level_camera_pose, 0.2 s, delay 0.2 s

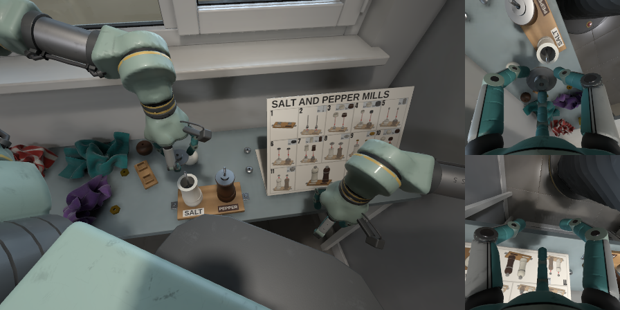R 240 523 197, 0 100 0, -97 0 22, 63, tips 0 -40 147, 34 20 147, -34 20 146. L -134 408 310, 0 100 0, 11 0 -99, 46, tips 0 29 147, 27 -16 146, -27 -16 146. Base. Head 21 52. Camera 611, 0 79 61, 100 0 0
R560631299500600500403500522063t500500500i500500500m500500500 L467602327500600500511500401046t500500500i500500500m500500500 B500500500 E500500

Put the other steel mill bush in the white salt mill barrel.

Rt500499500 L466603327500600500511500401031t500491497i487508496m512508496
